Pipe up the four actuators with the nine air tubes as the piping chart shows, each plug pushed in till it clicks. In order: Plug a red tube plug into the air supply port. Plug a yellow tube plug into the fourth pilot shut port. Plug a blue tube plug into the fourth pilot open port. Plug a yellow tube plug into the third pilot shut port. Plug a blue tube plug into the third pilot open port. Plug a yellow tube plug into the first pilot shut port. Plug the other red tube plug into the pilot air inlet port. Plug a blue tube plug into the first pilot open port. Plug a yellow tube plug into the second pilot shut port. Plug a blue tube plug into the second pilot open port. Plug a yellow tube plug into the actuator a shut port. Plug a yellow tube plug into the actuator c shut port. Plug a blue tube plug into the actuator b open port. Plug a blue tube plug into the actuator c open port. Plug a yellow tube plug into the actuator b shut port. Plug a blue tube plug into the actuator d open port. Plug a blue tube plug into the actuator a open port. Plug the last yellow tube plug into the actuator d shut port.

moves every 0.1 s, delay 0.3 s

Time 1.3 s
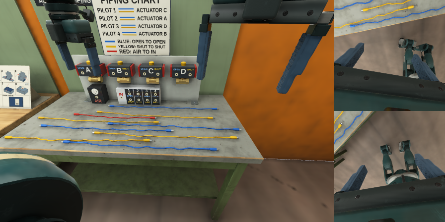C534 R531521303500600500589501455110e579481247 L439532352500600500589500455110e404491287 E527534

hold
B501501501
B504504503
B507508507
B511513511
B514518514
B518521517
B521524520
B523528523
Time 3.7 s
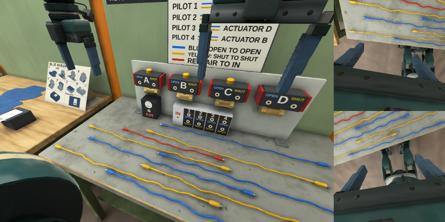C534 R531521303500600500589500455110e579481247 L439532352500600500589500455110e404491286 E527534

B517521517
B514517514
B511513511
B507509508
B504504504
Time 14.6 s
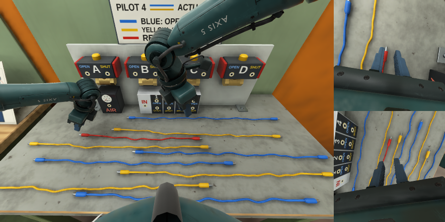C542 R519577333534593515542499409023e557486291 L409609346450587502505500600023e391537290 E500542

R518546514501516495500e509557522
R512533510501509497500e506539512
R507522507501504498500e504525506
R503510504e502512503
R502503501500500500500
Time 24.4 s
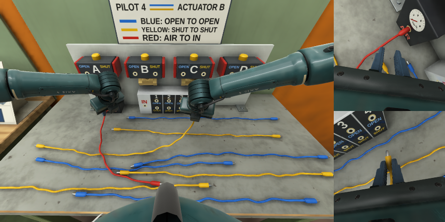C542 R532600354511587549598500479013e587519304 L437602360461586532563500578024e400532297 E500542

R499524518501496501500e493517507 L512512489500477500500
R499520512 L510512491500484500500
R500514508500500500500 L507510493500490500500
R500507504 L504505496
hold
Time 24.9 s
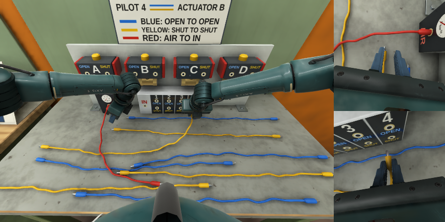C542 R531610366499587550600500501013e588525306 L443607354450586507515501599024e414537305 E500542

hold
hold
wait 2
R505501504
R509502508
R510502510
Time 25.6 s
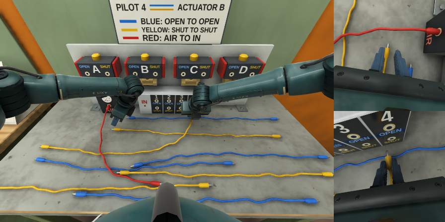C542 R531612367500587550600500500013e586528307 L445609353450586504509501600024e416539306 E500542

R507501510
R503501510
R501501509
R500500508
R500500506
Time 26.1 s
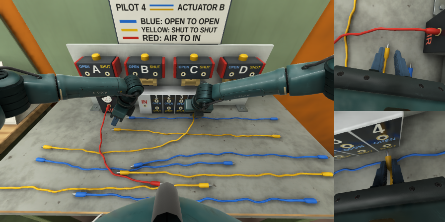C542 R535613371500587550600500500013e588529306 L445609353450586504509501600024e416539306 E500542

R500500504
hold
hold
R500500507
R499500511
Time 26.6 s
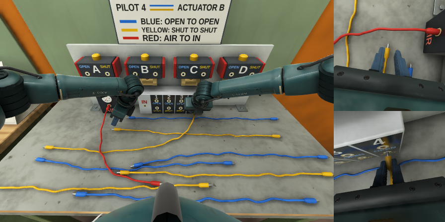C542 R535613375500587550600500500013e586530307 L445609353450586504509501600024e416539306 E500542

R499500513
R499500514
R500500512
R500500509
R500500504
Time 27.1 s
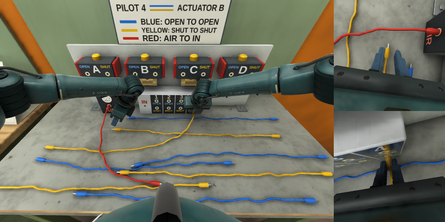C542 R535613377500587549600500500013e585531308 L445609353450586504509500600024e416539306 E500542

R499500499
R499500498
hold
hold
R499500500500499500511
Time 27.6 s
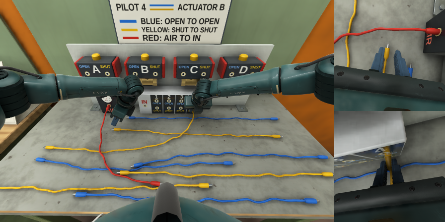C542 R535613376500587550600500500013e585530307 L445609353450586504509501600024e416539306 E500542

R499499500
R500495498
R501491494500501500500
R502485487500504500500
R504481480500507500500
R508478474500513500500
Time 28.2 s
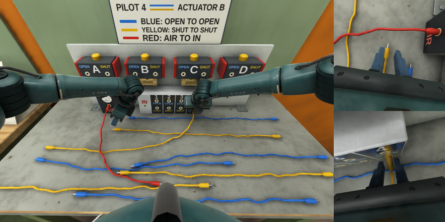C542 R535612376500587550600500501024e586530307 L445609353450586504509501600024e416539306 E500542

R512478469500520500500e507479492
R515482466500526500500e502481494
R517488465499530500500
R518493464499533500500
R518496464500533500500
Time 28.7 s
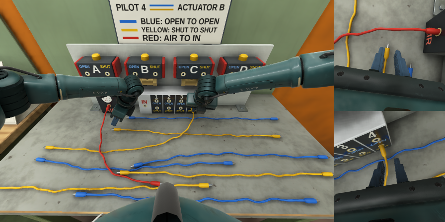C542 R538602365509586549598500482024e590522304 L445609353450586504509501600024e416539306 E500542

R517499462500533500500
R517500461499533500500
R516501460499533500500e498498500
R516503460499533499500
R516509459499532499500
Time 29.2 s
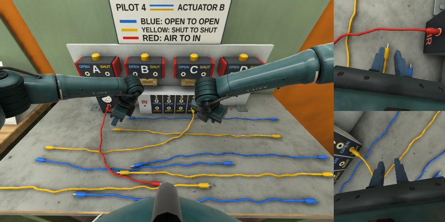C542 R547598346534587537572501431024e591517302 L445609353450586504509501600024e416539306 E500542

R516515459500530500500
R514518462500525500500
R512519467499520500500
R509516476499512500500
R506512483500506500500
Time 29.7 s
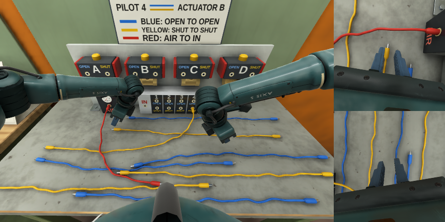C542 R556602324549587511522500402024e593519302 L445609353450586504509501600024e416539306 E500542

R503507491
hold
hold
hold
R499505500500501500500
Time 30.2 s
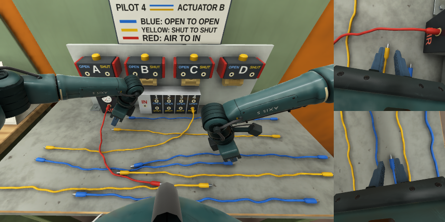C542 R560609312550587501501500400024e596523302 L445609353450586504509501600024e416539306 E500542

R499511500
R499517499499502500500e494508505
R499521499e492510506
R499521499500501500500e495512505
R500518500e499515503
R500513500e502517501
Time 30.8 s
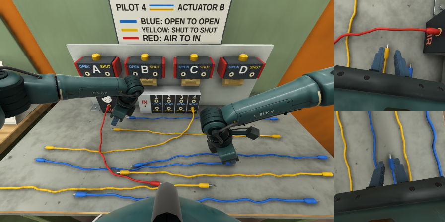C542 R560613312550587500500500400024e594526303 L445609353450586504509501600024e416539306 E500542

R500509500500500500477e503514500
R500505500e504509499
Re501502500
hold
hold
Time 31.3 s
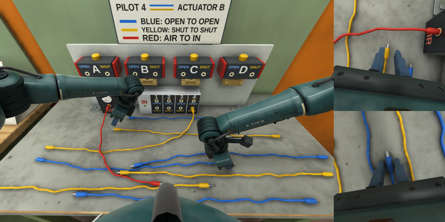C542 R560622312550586499499500400023e594533304 L445609353450586504509501600024e416539306 E500542

hold
hold
R501497500
R501490500
R499479502500498500500
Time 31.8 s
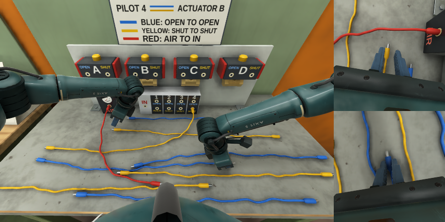C542 R559622312550586499499500400013e594534304 L445610353450586504509501600024e416540306 E500542

R497470506500494500500
R494464513500487500500
R491463520500481500500
R487468526500474500500
R484474531500468499500
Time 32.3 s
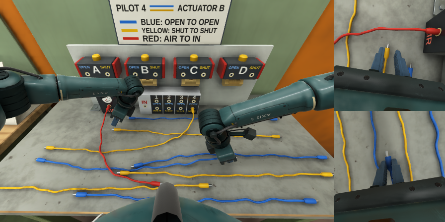C542 R559612314550587502505500400013e595529303 L445610353450586504509501600024e416540306 E500542

R482480534500465499500
R480485535500464500500
R480488535501464500500
R480489534501464500500
R480490533500464500500e505494494
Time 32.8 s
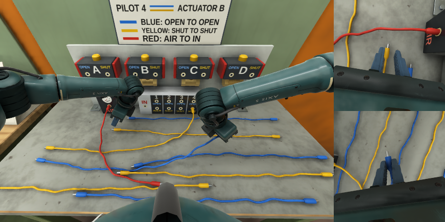C542 R551598329542587527556499417013e594519301 L445610353450586504509501600024e416540306 E500542

R479491533500464500500e507495494
R479492534500467500500
R480494534500471501500
R483503533500477501500
R487512531500484500500
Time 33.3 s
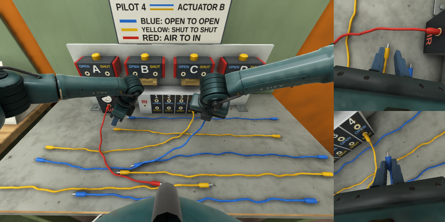C542 R540592347516586548595500469013e596516299 L445609353450586504509501600024e416539306 E500542

R491520526500491500500
R495524520500496500500
R499521513
R500515507
R500507503
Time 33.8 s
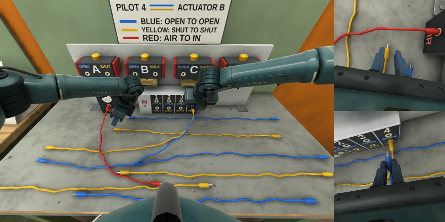C542 R532596364500587550600500500013e593521302 L445609353450586504509501600024e416539306 E500542

hold
R500500500
hold
hold
hold
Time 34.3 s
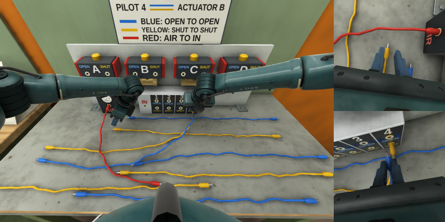C542 R532602367500586550600500501013e591525304 L445609353450586504509501600024e416539306 E500542

R504500505 L500505500500499500500
R507500510 L500511499501498500500
R507500513 L501517499501497500500
R505500513 L501521499500497500500
R503500512 L501521499500497500500
R501500510 L500518499
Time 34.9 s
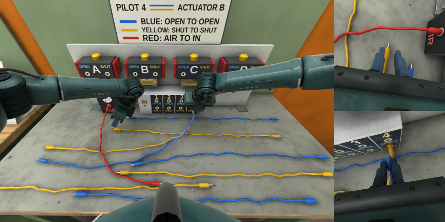C542 R534602369500587550600500501013e591525304 L445612353450586504507500600024e417541306 E500542

R500499508 L500513500
R499500506 L500509500500500499477
L500505500
hold
hold
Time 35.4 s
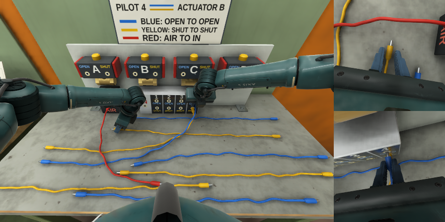C542 R535602374500587550600500501013e590527305 L445621352450586502504500600024e419546307 E500542

hold
hold
R500500507
R500500512
R500500513
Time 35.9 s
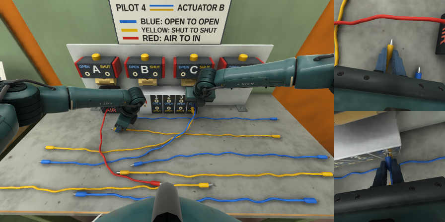C542 R535602375500587550600500501013e590527305 L445622353450587502504499600013e419546307 E500542

R500501514
R500501511
hold
R500500505
R500500500
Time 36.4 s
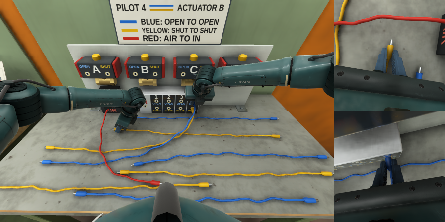C542 R535602378500587548600499500013e588528307 L445622353450587502504499600013e419547307 E500542

R500500499e501496499
hold
R499500499
hold
R499500499500500500511
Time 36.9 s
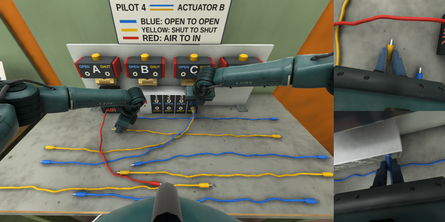C542 R535602377500587550600500500013e588527306 L445622352450587501503500600013e419546307 E500542

R500500500
hold
R500496498
R500491494
R501485486500503500500
R502482478500508500500
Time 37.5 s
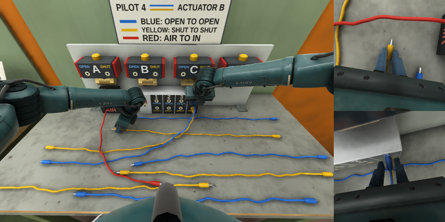C542 R535601377500586550600500500024e588526306 L445622352450587502503500600013e419546307 E500542

R503481469500515500500
R505482463499522500500
R506487458499529500500
R506492454500533500500e489485500
R506496452500534500500e487487501 L500497501
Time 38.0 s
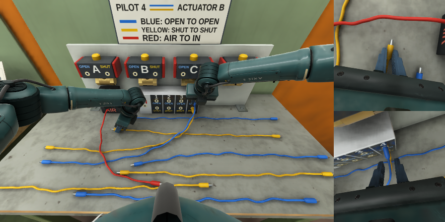C542 R536594367505586550599500489024e592520303 L445622352450587501503500600013e419546307 E500542

R506498451499535500500 L500490501
R506499450499535500500 L503479501500502500500
R506500448499535499500 L509470501500506500500
R506502448499535499500 L519465501500512500500
R504503447499534500500e491499503 L529464500500519501500
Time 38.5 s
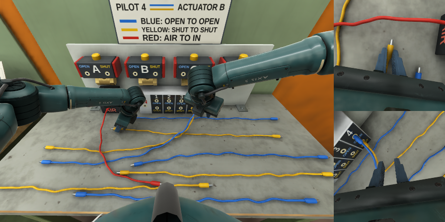C542 R539589343531587539577501436024e588513302 L445620352450587502504500600013e418545306 E500542

R504504446499534500500e494499502 L541469501499527500500
R504506446499532500500e496502502 L548476502499531500500
R503509450499527500500 L553485502499534500500
R502510456499521500500 L555492502500535500500
R501509467499514500500 L555497503500535500500
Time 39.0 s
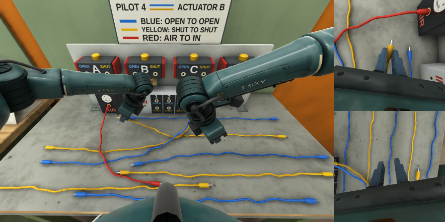C542 R542589315548587513525500403024e583512303 L457603353453587516532500595013e421536307 E500542

R501506478500508500500 L556499504499535499500
R501503489 L557501504499536499500
R500501496 L557501505500535500500
R500501499499500500500 L556503509500532500500
L554505512499527499500
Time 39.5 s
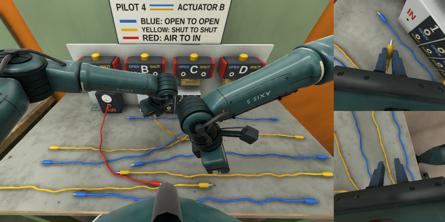C542 R543594295550587496491500400024e583515304 L487598354472587541582500557013e433532310 E500542

L545512516499520499500
L534519519500513500500
L520524519501507500500
L509525516
L502521512500500499500
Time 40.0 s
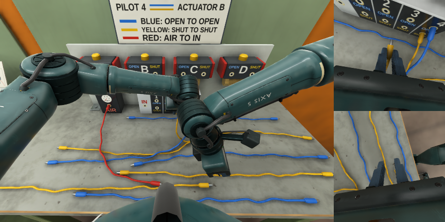C542 R543594294550587495491500400024e583515305 L515601360496587549600500507013e447535311 E500542

L500515508
L499508504
hold
hold
hold
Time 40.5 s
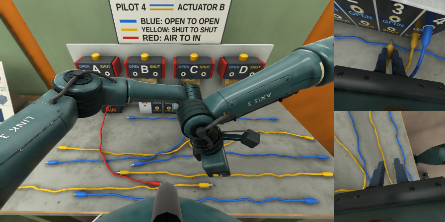C542 R543594294550587495491500400024e583515305 L521612367500587550600500500013e455543311 E500542

hold
hold
L498501505501500500500
L496502510
L497502511501500500500
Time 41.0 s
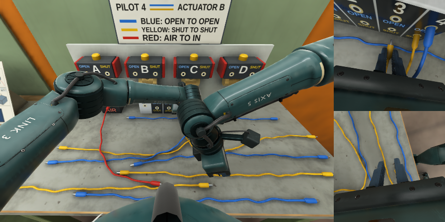C542 R543594294550587495491500400024e583515305 L521612367500587550600500501013e455543311 E500542

L499500510
L500499509
L500499507
L500500506
L501500505
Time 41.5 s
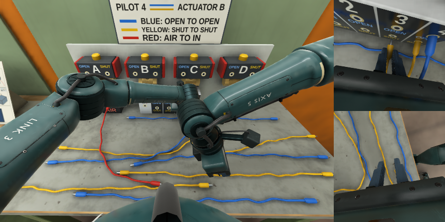C542 R543594294550587495491500400024e583515305 L519613372500586551600500501013e456544311 E500542

hold
hold
hold
L500500507
L500500512
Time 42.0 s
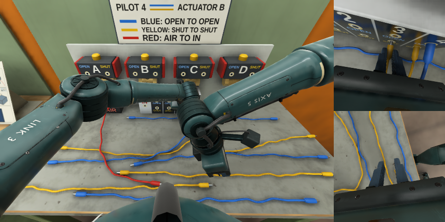C542 R543594294550587495491500400024e583515305 L520613374500586550600500501013e457545310 E500542

L500499513
R500500501 L500500514
L500500512
L500499509
L500500505
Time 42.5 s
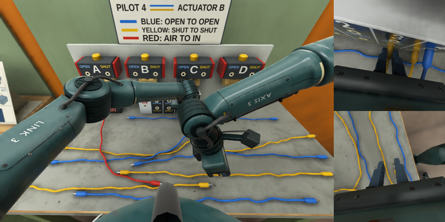C542 R543594294550587495491500400024e583515305 L520613377499587549600500501013e459546310 E500542

L500500500
L500500499
L500499499
hold
hold
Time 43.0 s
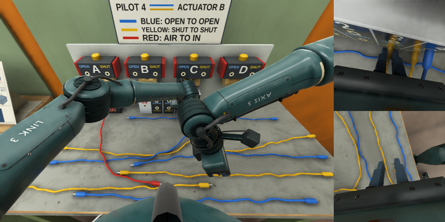C542 R543594294550587495491500400024e583515304 L519613376500586550600500501013e458546310 E500542

L500500500500500500511
L500499500
L500496498
L499492495
L495486489500498500500
L489480483500494499500
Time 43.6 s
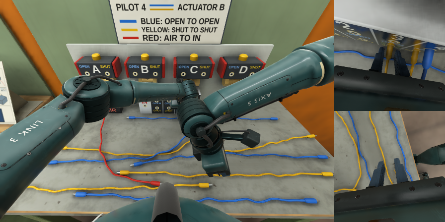C542 R543594294550587495491500400024e583515305 L519613376500586551600500500024e458546310 E500542

L479477477500488498500
L469478474501482497500
L459482475501476496500
L452487479501472495500
L449493486502470495500
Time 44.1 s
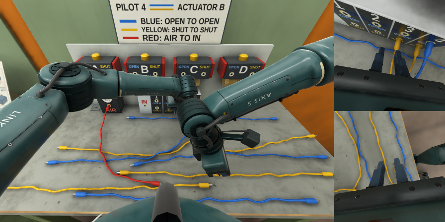C542 R543594294550587495491500400024e583515305 L513603368496586551599498513024e450539311 E500542

L448497492502469495500
L447501498502469495500
L448504503503470496500
L450510510504472497500
L454515518504475497500
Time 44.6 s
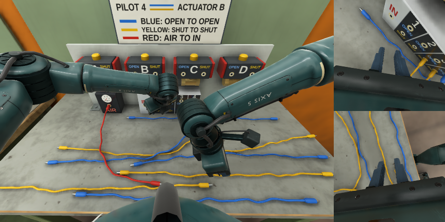C542 R543594294550587495491500400024e583515305 L488598360478586547579488560024e433533310 E500542

L460517523503481498500
L467518523502487499500
L478514519501493500500
L486510513500497500500
L494504506
